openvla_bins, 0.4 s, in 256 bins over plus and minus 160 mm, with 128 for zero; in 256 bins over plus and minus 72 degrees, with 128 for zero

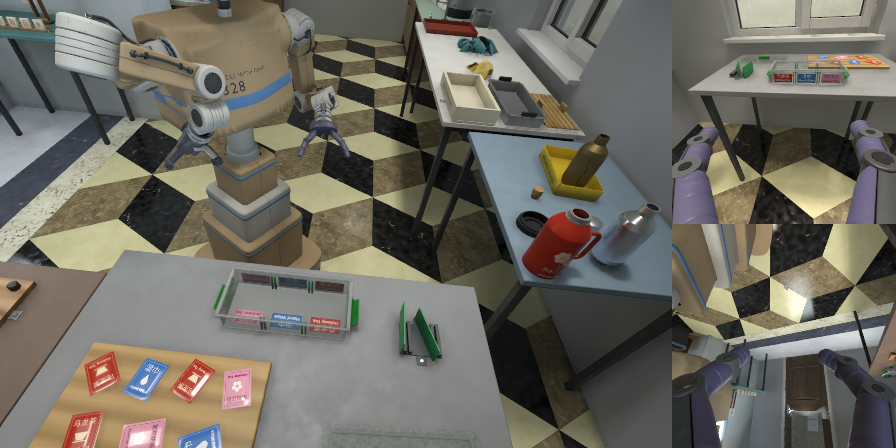R -425 -181 943, -60 28 75, -52 58 -63, 67, tips 0 -42 146, 0 42 146. L -37 -224 1075, 4 87 -49, -100 0 -8, 126, tips 0 74 146, 0 -74 146. Base. Camera 1552, 6 -71 -71

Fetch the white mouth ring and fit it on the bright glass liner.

128 128 128 128 128 128 137 128 128 128 128 128 128 128 128 128 128 128 128 255 128 128 128 128 128 128 28 106 120
